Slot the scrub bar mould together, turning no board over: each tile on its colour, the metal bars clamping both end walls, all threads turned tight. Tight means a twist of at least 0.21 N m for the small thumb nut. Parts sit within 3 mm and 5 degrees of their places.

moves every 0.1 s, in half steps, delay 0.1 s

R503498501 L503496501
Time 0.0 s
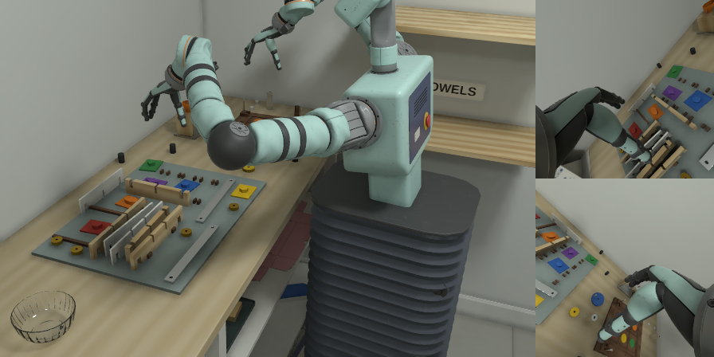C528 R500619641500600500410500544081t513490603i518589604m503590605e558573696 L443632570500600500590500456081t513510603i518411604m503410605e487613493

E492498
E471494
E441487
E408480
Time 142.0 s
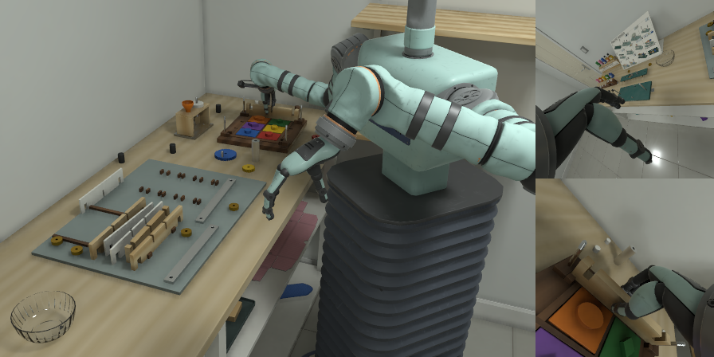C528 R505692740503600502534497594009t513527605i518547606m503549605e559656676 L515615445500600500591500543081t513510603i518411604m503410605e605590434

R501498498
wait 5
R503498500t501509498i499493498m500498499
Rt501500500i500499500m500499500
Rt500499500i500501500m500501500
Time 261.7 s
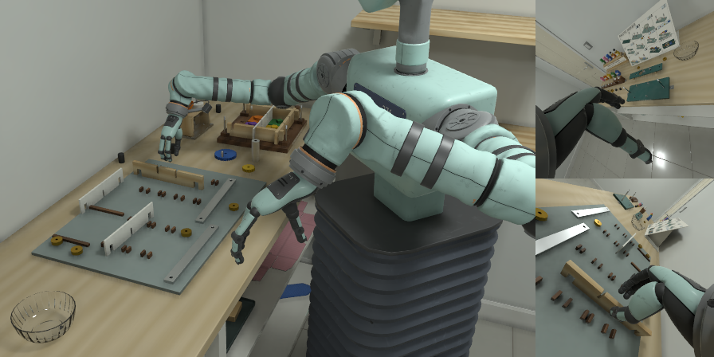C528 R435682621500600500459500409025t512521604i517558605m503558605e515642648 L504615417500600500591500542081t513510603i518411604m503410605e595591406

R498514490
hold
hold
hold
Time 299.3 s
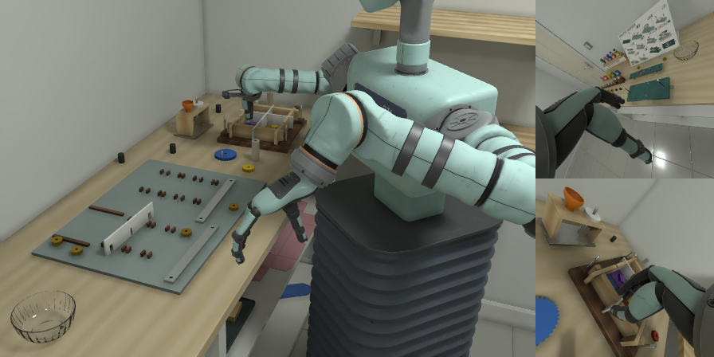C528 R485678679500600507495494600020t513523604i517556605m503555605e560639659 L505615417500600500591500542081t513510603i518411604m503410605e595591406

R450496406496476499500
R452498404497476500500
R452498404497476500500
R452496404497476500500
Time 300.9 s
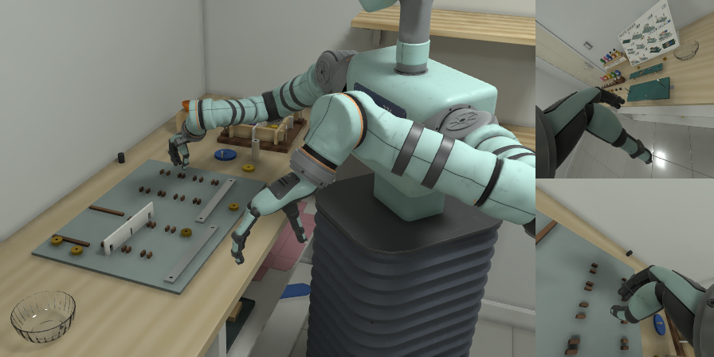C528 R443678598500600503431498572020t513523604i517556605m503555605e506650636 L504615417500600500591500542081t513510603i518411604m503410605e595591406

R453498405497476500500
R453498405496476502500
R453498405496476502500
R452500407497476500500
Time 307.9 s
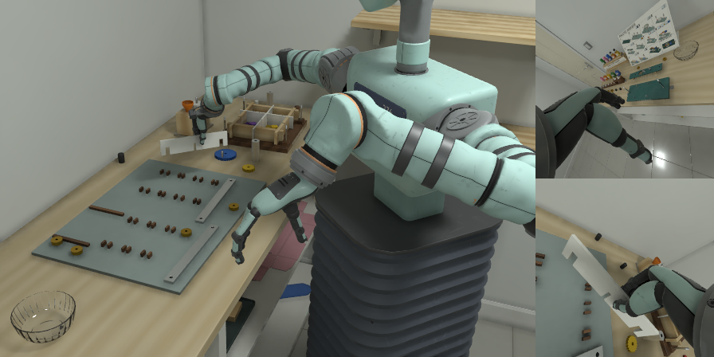C528 R459669626499600499455501589000t513532604i518545605m503544606e525623660 L505615417500600500591500542081t513510603i518411604m503410605e595591406

R551500596501526498500e580506522
R552498594501526498500e578510515
R552498594503526500500
R552498594503526500500
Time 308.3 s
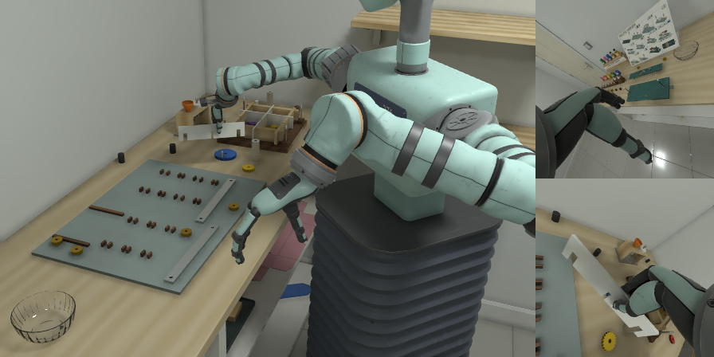C528 R470669647500600499473501596000t513532604i518545605m503544606e543625664 L505615417500600500591500542081t513510603i518411604m503410605e595591406

R552500594503528500500
R552498594503528500500e562524494
R552498594503526500500m501492496e558532488
R552500594501526498500e552520490
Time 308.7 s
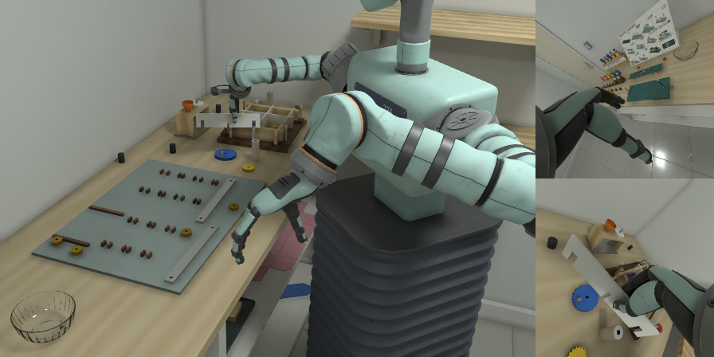C528 R481669667500600499492501600000t513532604i518545605m503544606e557630663 L505615417500600500591500542081t513510603i518411604m503410605e595591406

R552498594500526500500
R554498593502526501500
R554498593503526500500
R552502594501526498500
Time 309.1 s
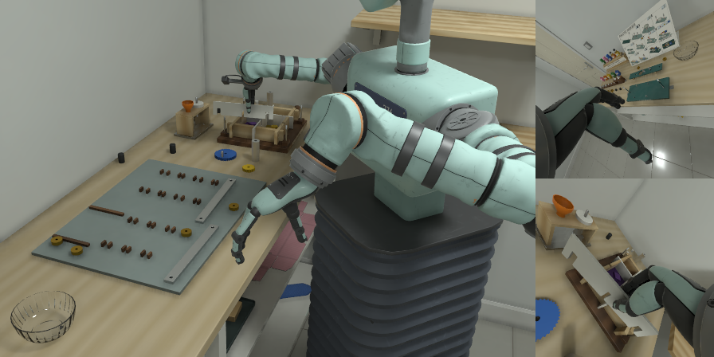C528 R492669687499600499511501599000t514532604i518545605m505544606e565631661 L505615417500600500591500542081t513510603i518411604m503410605e595591406

R551508590503526500500
R543520574503520500500
R532532552501514498500
R517532529503508500500
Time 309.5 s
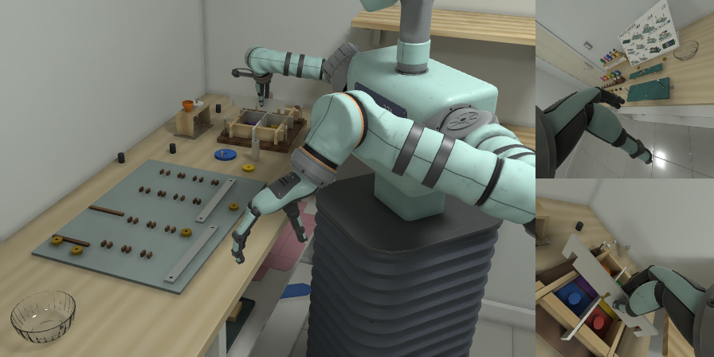C528 R501673705500600499528501596000t514532604i518545605m505544606e567633660 L505615417500600500591500542081t513510603i518411604m503410605e595591406

R507526511502504501500
R504512501
hold
R503498500
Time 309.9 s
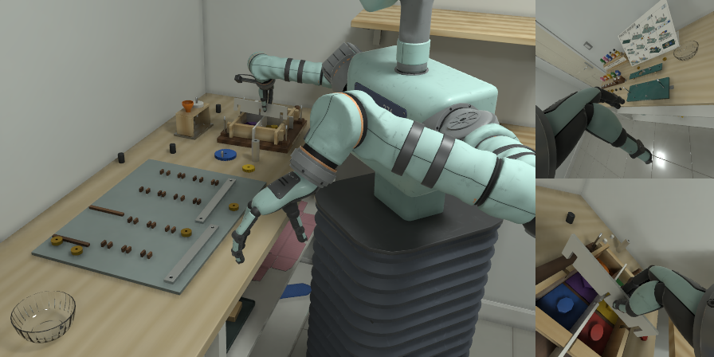C528 R503678707500600499530501595000t514532604i518545605m505544606e567634660 L505615417500600500591500542081t513510603i518411604m503410605e595591406

hold
hold
hold
hold
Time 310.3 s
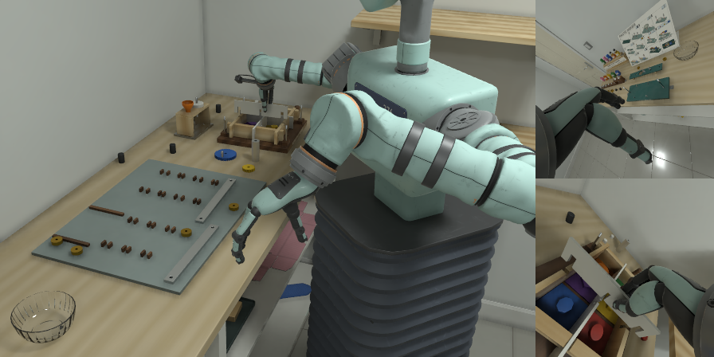C528 R503678707500600500530500595000t514532604i518545605m505544606e567634660 L505615417500600500591500542081t513510603i518411604m503410605e595591406

hold
hold
R503496497
hold
hold
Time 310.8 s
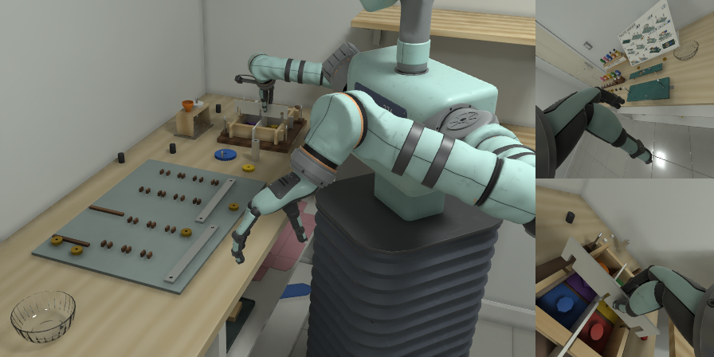C528 R503678707500600500530500595000t514532604i518545605m505544606e567634660 L505615417500600500591500542081t513510603i518411604m503410605e595591406

hold
R503496497504496501500
R504498495509492502500
R504500495512490502500
R504502495510490500500
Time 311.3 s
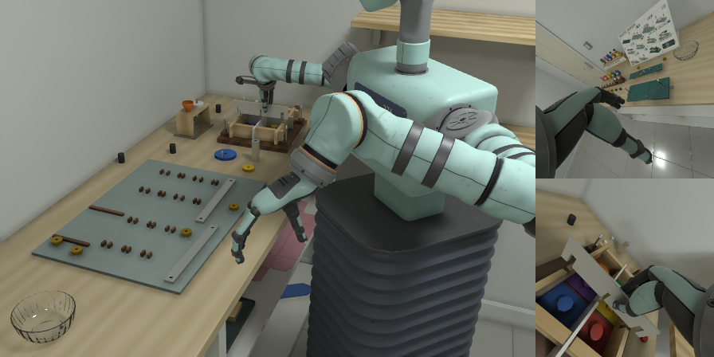C528 R503678706499600504527496596000t514532604i518545605m505544606e570635659 L505615417500600500591500542081t513510603i518411604m503410605e595591406

R505508497506494502500
R503512497503496503500
R501508498
hold
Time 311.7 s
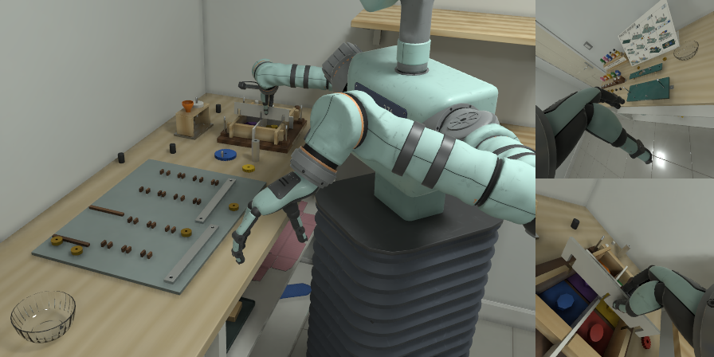C528 R503681706498600508522492597000t514532604i518545605m505544606e571636658 L505615417500600500591500542081t513510603i518411604m503410605e595591406

hold
Rt502516494
hold
hold
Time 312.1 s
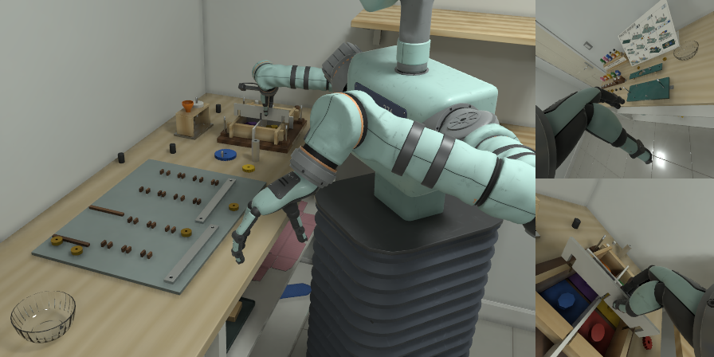C528 R503681706498600508522492597000t514532604i518545605m505543606e571636658 L505615417500600500591500542081t513510603i518411604m503410605e595591406

hold
R502500501
R502502501
R502504501
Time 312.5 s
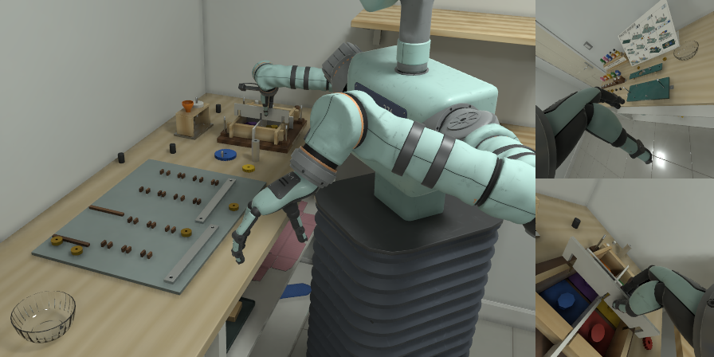C528 R504681706498600508522492597000t514532604i518545605m505543606e571636658 L505615417500600500591500542081t513510603i518411604m503410605e595591406

R502506501
R501504498
R501500498
hold
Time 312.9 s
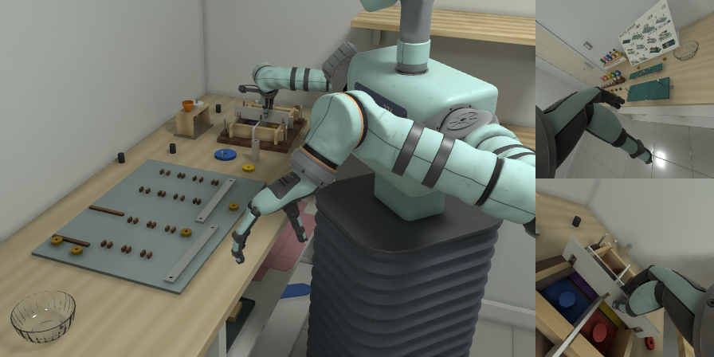C528 R504683706498600508522492597000t514532604i518545605m505543606e571637658 L505615417500600500591500542081t513510603i518411604m503410605e595591406

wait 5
R500498500
R500504500500498500500
R501508498
R503508500
R502506501
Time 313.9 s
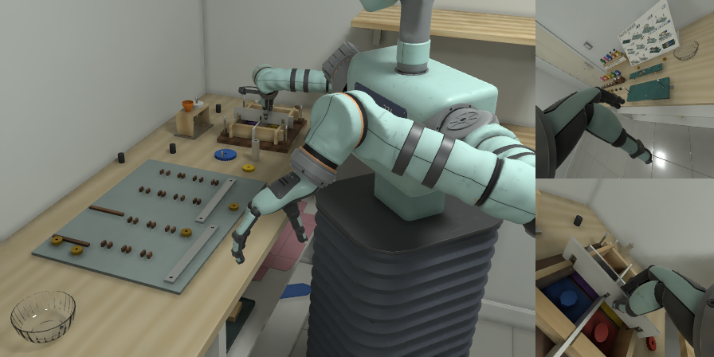C528 R503685706498600508521492597000t514532604i518545605m505543606e571637657 L505615417500600500591500542081t513510603i518411604m503410605e595591406

R500508500
R501508498
R503508500
R503508500
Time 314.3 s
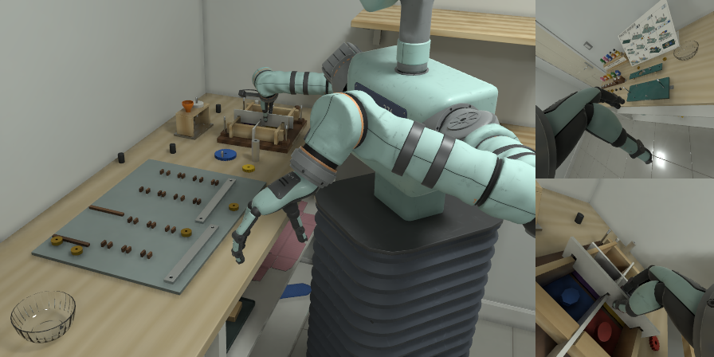C528 R503687706498600508521492597000t514532604i518545605m505543606e571638657 L505615417500600500591500542081t513510603i518411604m503410605e595591406

R501504498
R500500500
hold
hold
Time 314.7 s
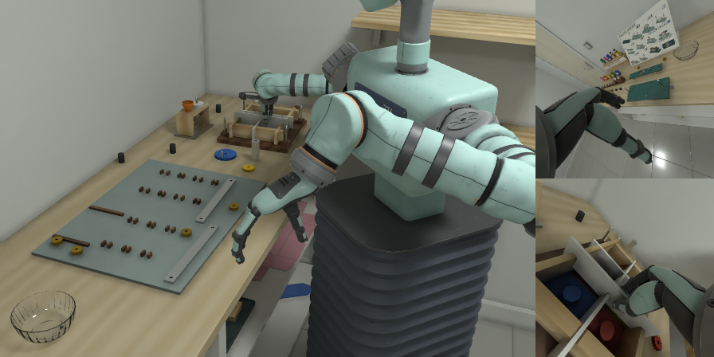C528 R503688707498600508521492597000t514532604i518545605m505543606e571639657 L505615417500600500591500542081t513510603i518411604m503410605e595591406

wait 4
R503498500
R503502500
R502506501
R502506501500498500500
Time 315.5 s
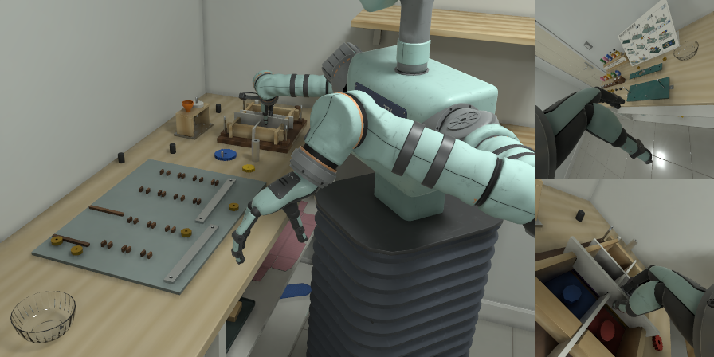C528 R504690707498600508521492597000t514532604i518545605m505543606e571639657 L505615417500600500591500542081t513510603i518411604m503410605e595591406

R501506498
R501506498500500500500
R500504500
R502502501
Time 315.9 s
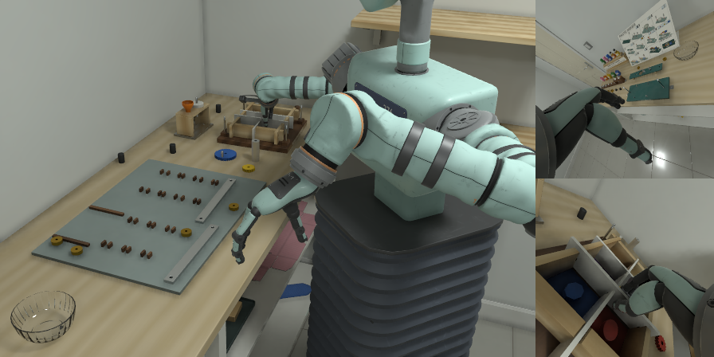C528 R503691707498600508521492598000t514532604i518545605m505543606e570640656 L505615417500600500591500542081t513510603i518411604m503410605e595591406

R503502500
hold
R501500498
hold
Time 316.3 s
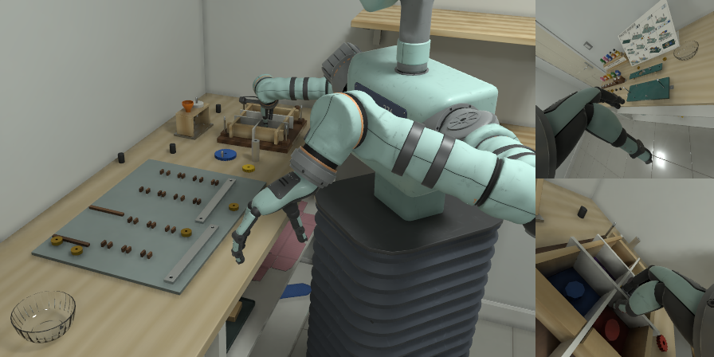C528 R504692707498600508521492598000t514532604i518545605m505543606e570640656 L505615417500600500591500542081t513510603i518411604m503410605e595591406

hold
hold
R502498501
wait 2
R501498498
hold
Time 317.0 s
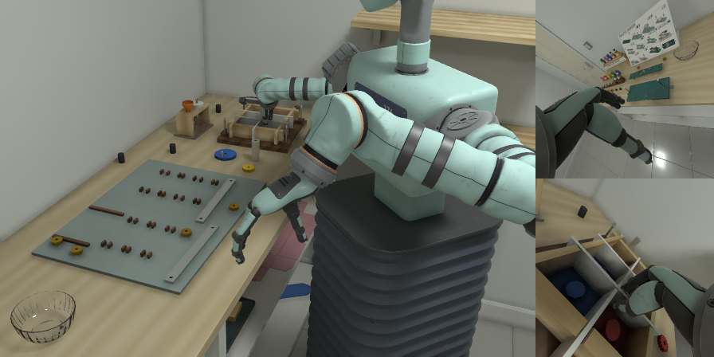C528 R504693707498600508521492598000t514532604i518545605m505543606e570640656 L505615417500600500591500542081t513510603i518411604m503410605e595591406

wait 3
Rt501509497i499495498m499495498
Rt500501500i500499500m500499500
Rt500499500i500501500m500501500
Rt500499500i500502500m501502500
Rt500498500i500502500m501502500
Rt500498500i500503500m501503500
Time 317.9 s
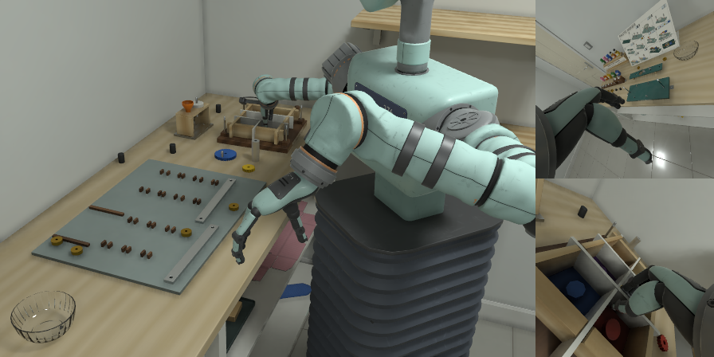C528 R504693707498600508521492598004t514530605i518547605m505545606e570640656 L505615417500600500591500542081t513510603i518411604m503410605e595591406

Rt500494500i500506500m500508500
Rt499496500m499507499
Rm498505499
Rt499500499i499502500
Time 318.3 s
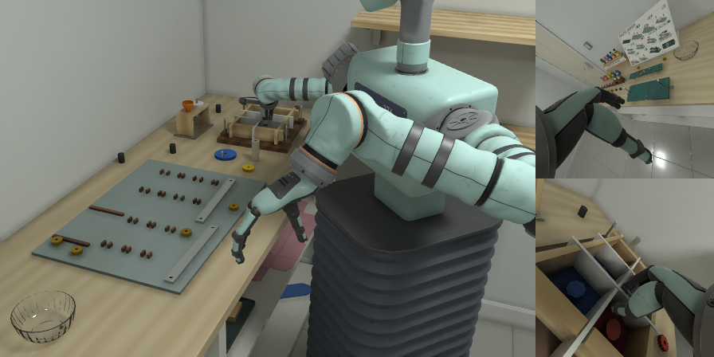C528 R504693707498600508521492598014t513525605i518552605m505552606e570640656 L505615417500600500591500542081t513510603i518411604m503410605e595591406

hold
hold
R502494501
hold
R501494498
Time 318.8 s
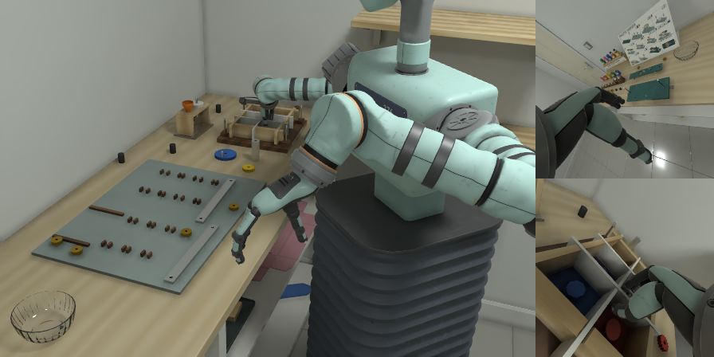C528 R504692707498600508521492598015t513526604i517553605m504553605e570640656 L505615417500600500591500542081t513510603i518411604m503410605e595591406

R501496498
hold
hold
R500482500
R500466500
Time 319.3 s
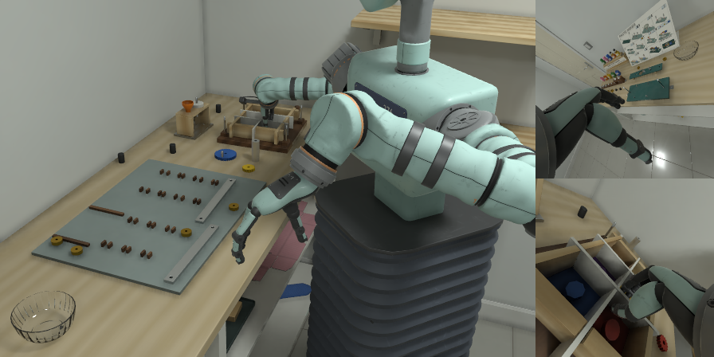C528 R504692707498600508521492598015t513525604i517553605m504553605e570640656 L505615417500600500591500542081t513510603i518411604m503410605e595591406

R501450498
R501440498
R501444498
R500458500e502478510
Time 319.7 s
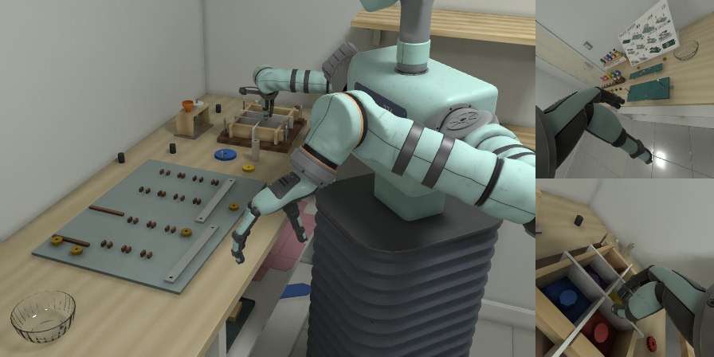C528 R504681707498600508521492598015t513525604i517553605m504553605e572636658 L505615417500600500591500542081t513510603i518411604m503410605e595591406

R502476501
hold
hold
hold
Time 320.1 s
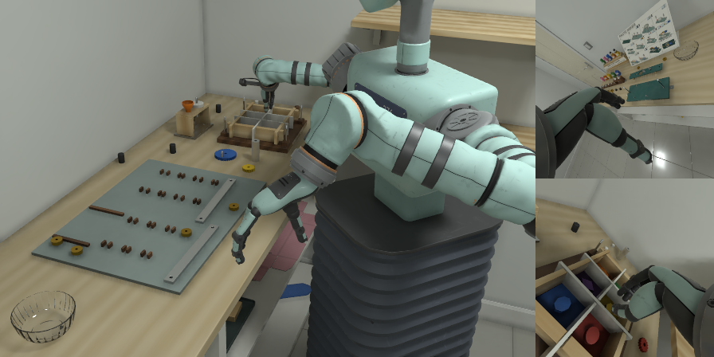C528 R504677707498600508521492598015t513525604i517553605m504553605e572634659 L505615417500600500591500542081t513510603i518411604m503410605e595591406

B496499500
B485495500
B470491500
B458488500
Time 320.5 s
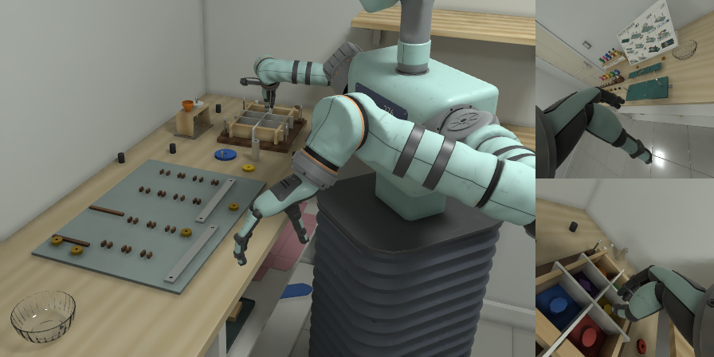C528 R507677710498600509521492597015t513525604i517553605m504553605e577634663 L508616420501600501591499542081t513510603i518411604m503410605e600590410

B451486500
B450485500
B455487501
B465490501
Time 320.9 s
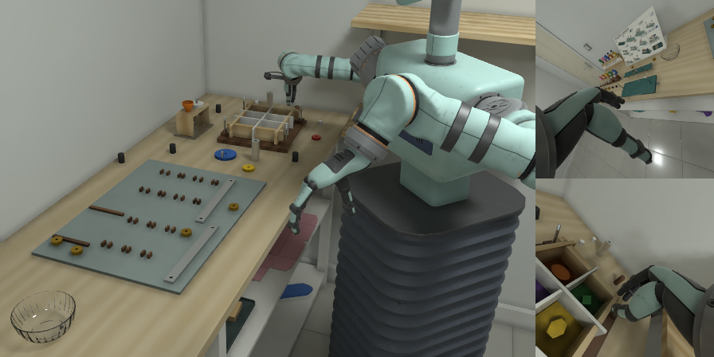C528 R525677725497600508521493598015t513525604i517553605m504553605e590634674 L527614436499600500591501542081t513510603i518411604m503410605e613590422

B479494500
hold
hold
hold
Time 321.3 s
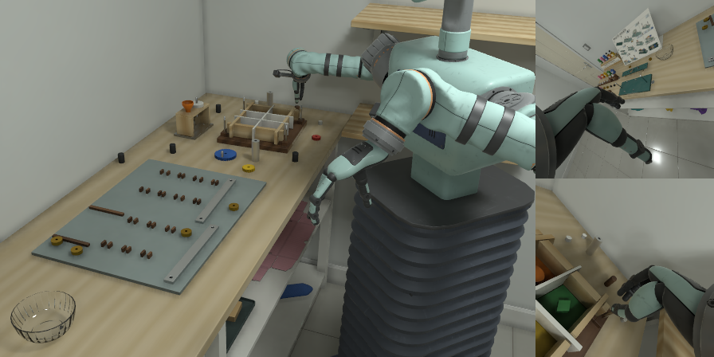C528 R529677729498600508520492598015t513525604i517553605m504553605e597634681 L531615440500600500591500542081t513510603i518411604m503410605e620591428

hold
hold
hold
hold
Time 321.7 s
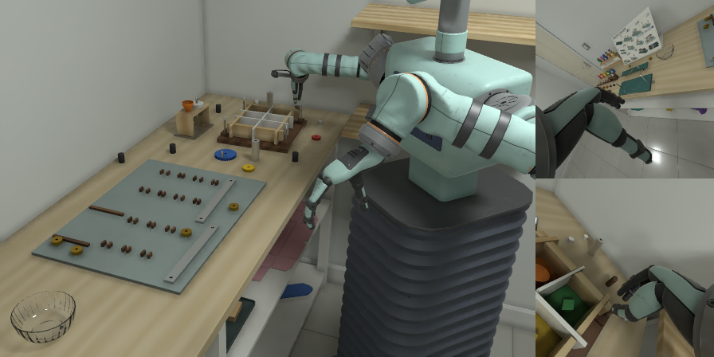C528 R530677729498600508521493598015t513525604i517553605m504553605e598634681 L531614440500600500591500542081t513510603i518411604m503410605e621591428

hold
hold
R496486492500498500500t500494500i500505500m500506500
R494476482500494500500t500489500i500511500m500511500
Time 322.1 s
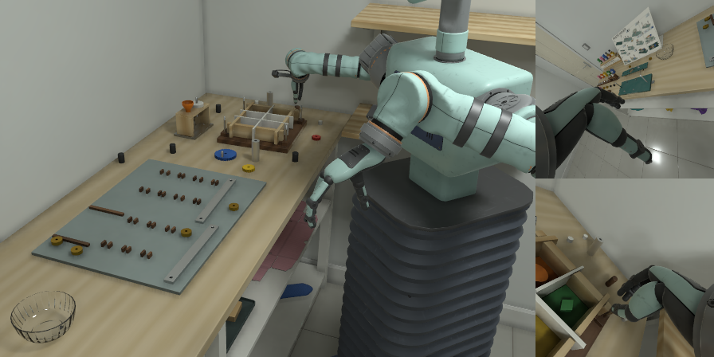C528 R529676729498600508520493598017t513525604i517554605m504554605e598634681 L531615440500600500591500542081t513510603i518411604m503410605e621591428

R484480459500486500500
R472488433498480499500
R463494416498474499500m500503500
R458496406500470497500m500501500
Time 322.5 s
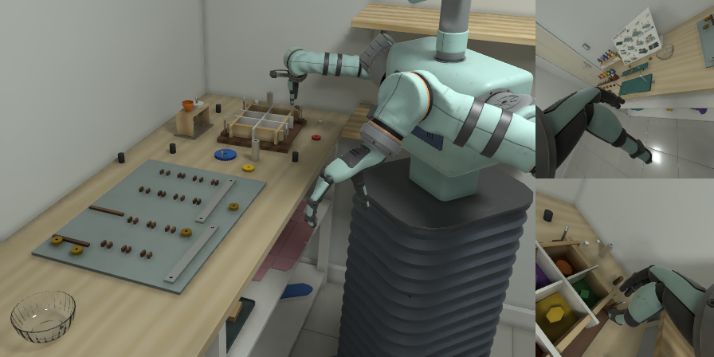C528 R523674716497600508505492600036t513515604i518564605m504564605e598634681 L531615440500600500591500542081t513510603i518411604m503410605e621591428

R457496401500470497500
R459496402497470497500
R457498403497470497500e468500508
R457498403498470499500e460500508
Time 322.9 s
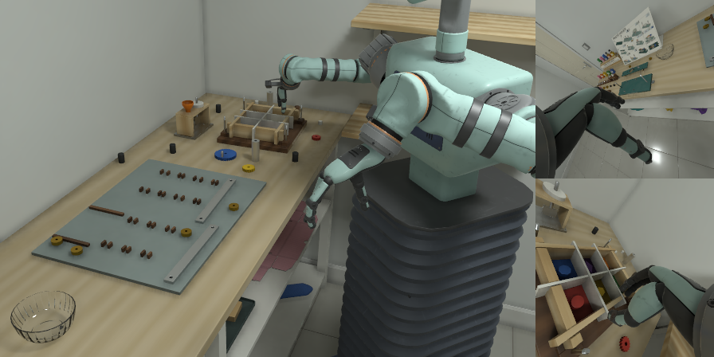C528 R513674694498600507482493598037t513515604i518564605m504565605e592635682 L531615439500600500591500542081t513510603i518411604m503410605e621591428

R457498403497470497500
R456498402497468497500
R456498402498468499500
R457496403498470499500
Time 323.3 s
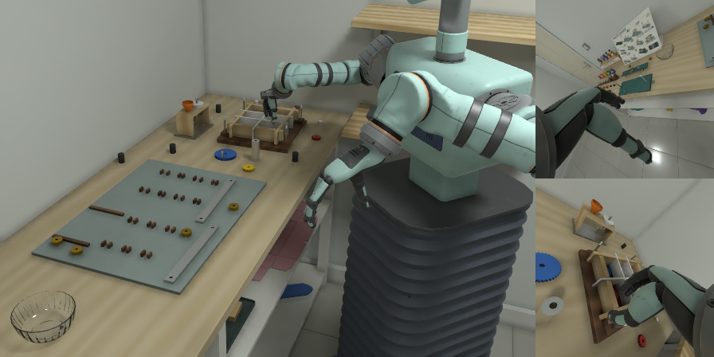C528 R504674672498600506460493591037t513515604i518564605m504565605e581636683 L531615440500600500591500542081t513510603i518411604m503410605e621591428

R457496403497470497500
R457496403497470497500
R456496402497468497500
R456496402496468499500
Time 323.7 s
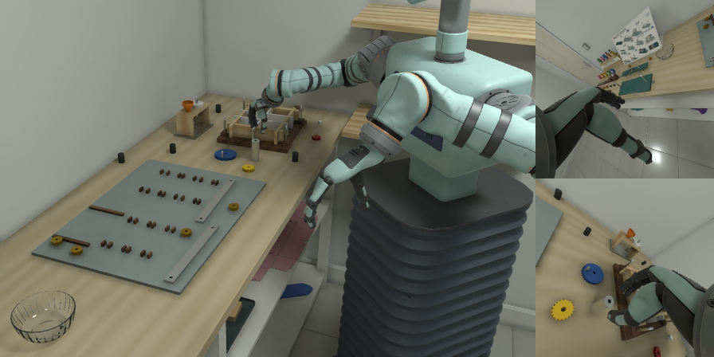C528 R494674651499600505440495580037t513515604i518564605m504565605e563637682 L531615439500600500591500542081t513510603i518411604m503410605e621591428

R457496403497470500500
R459496402498470499500
R459496402497468497500
R457496403497468497500e431530449
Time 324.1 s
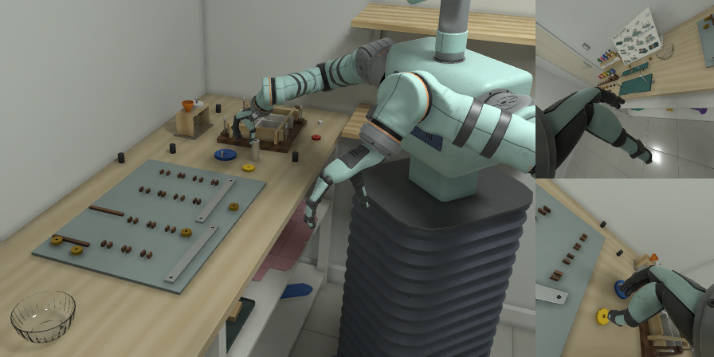C528 R485674629499600504423497563037t513515604i518564605m504565605e545640674 L531615439500600500591500542081t513510603i518411604m503410605e621591428

R457498403497470497500
R457498401497470497500
R457500401497468500500
R459506405497470500500
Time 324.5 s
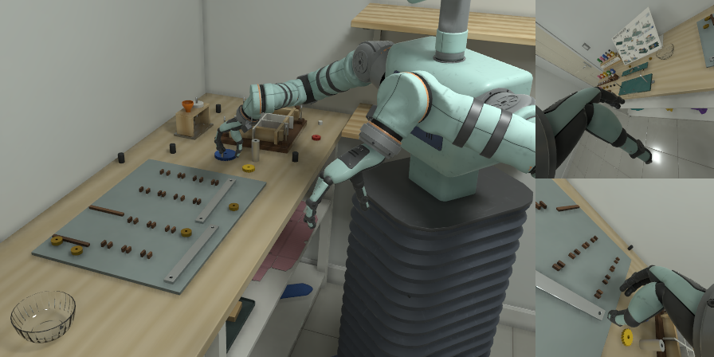C528 R475674608500600504410498544037t513515604i518564605m504565605e531646661 L531615439500600500591500542081t513510603i518411604m503410605e621591428

R464528417498474499500
R470546432498478499500
R483548461497486500500
R494540488
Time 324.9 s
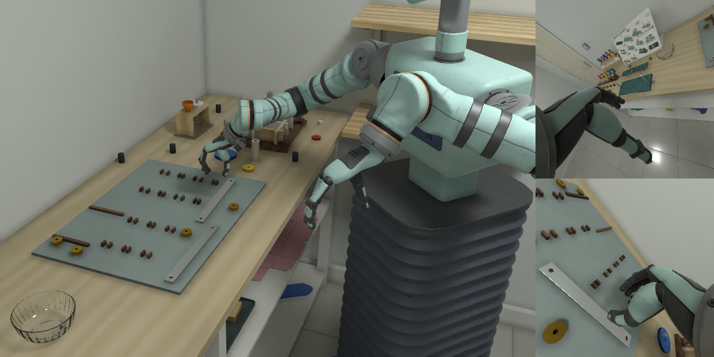C528 R468683593501600503404500529037t513515604i518564605m504565605e526651651 L531615439500600500591500542081t513510603i518411604m503410605e621591428

R500524500
hold
hold
hold
hold
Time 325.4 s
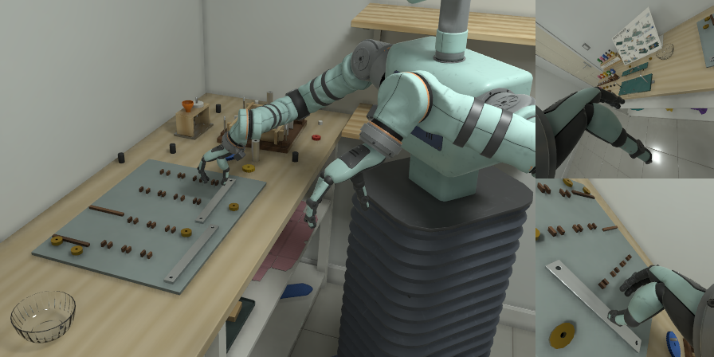C528 R468686593500600502404500529037t513515604i518564605m504565605e526652651 L531615439500600500591500542081t513510603i518411604m503410605e621591428

hold
hold
R506516502497500500500
R507536503
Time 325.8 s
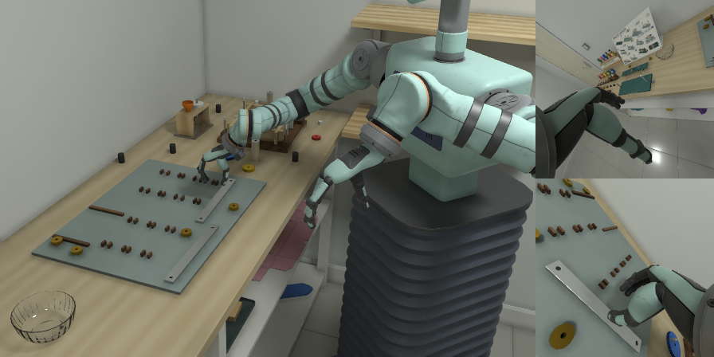C528 R468688593500600502404500529037t513515604i518564605m504565605e527653651 L531615439500600500591500542081t513510603i518411604m503410605e621591428

R507546503497502500500
R506548502
R503536500497500500500
R502522501
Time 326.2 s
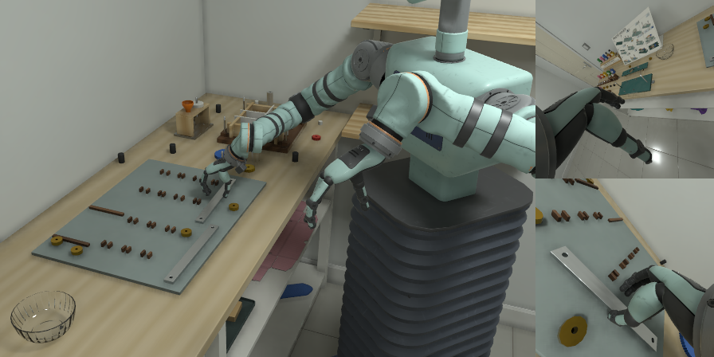C528 R469698593500600500405500530037t513515604i518564605m504565605e530655651 L531615439500600500591500542081t513510603i518411604m503410605e621591428

R502512501
hold
hold
R502498501t500505500i500495500m500495500
hold
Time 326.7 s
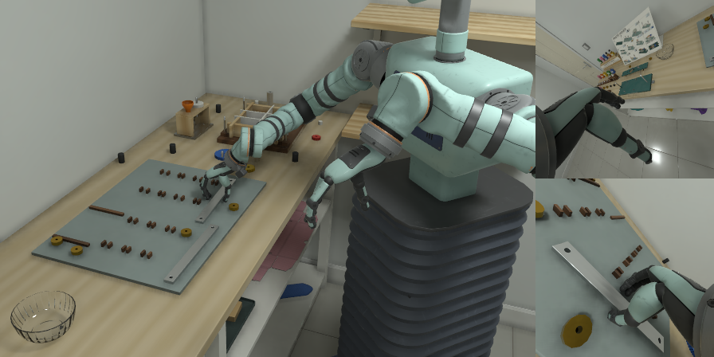C528 R469699593500600500405500530037t513515604i517564605m504564605e530656651 L531615439500600500591500542081t513510603i518411604m503410605e621591428

Rm500495500
Rt500503500i500495500m500495500
Rt500503500i500495500m500495500
Ri500495500m500495500
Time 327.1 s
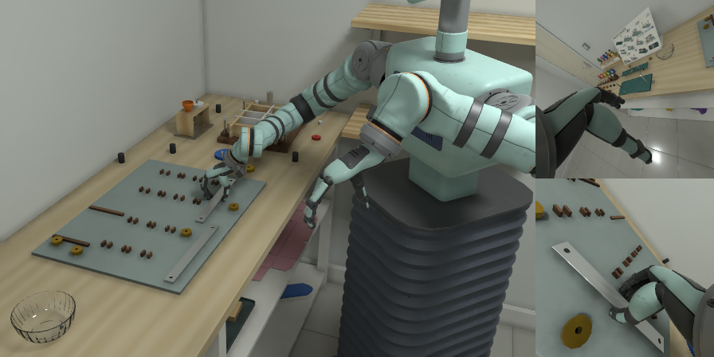C528 R469699593500600500405500530028t513519604i517560605m504559605e530656651 L531615439500600500591500542081t513510603i518411604m503410605e621591428

Rt500503500i500494500m500495500
Rt500498500i500494500m499500500
Ri500494500m500501500
Ri500493499
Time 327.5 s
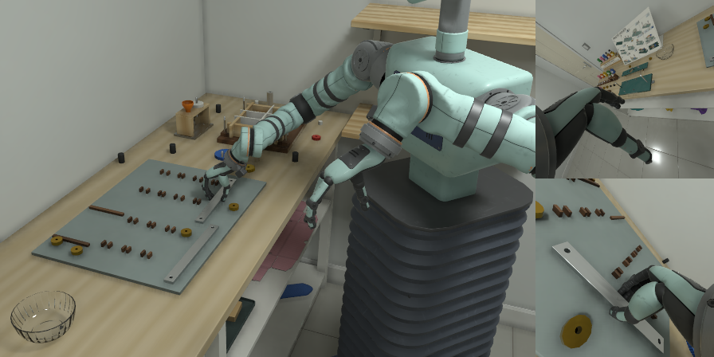C528 R469699593500600500405500530023t513520604i517555606m503555606e530655651 L531615439500600500591500542081t513510603i518411604m503410605e621591428

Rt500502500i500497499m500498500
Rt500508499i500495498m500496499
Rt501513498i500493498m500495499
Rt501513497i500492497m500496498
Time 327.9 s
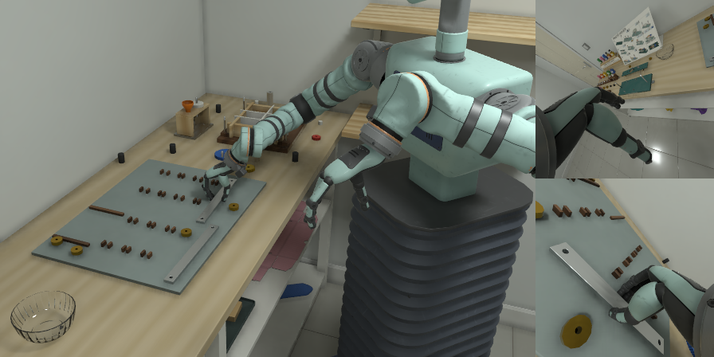C528 R469699593500600500405500530020t513520604i518553605m503553605e530656651 L531615439500600500591500542081t513510603i518411604m503410605e621591428

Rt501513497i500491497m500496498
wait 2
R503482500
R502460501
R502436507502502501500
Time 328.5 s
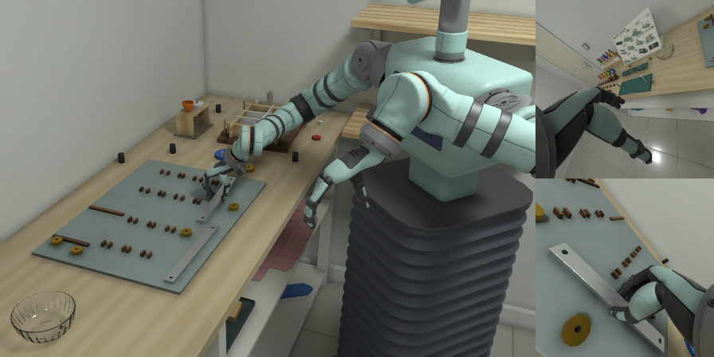C528 R469696593500600500404501530019t513521604i518552605m503553605e530655652 L531615439500600500591500542081t513510603i518411604m503410605e621591428

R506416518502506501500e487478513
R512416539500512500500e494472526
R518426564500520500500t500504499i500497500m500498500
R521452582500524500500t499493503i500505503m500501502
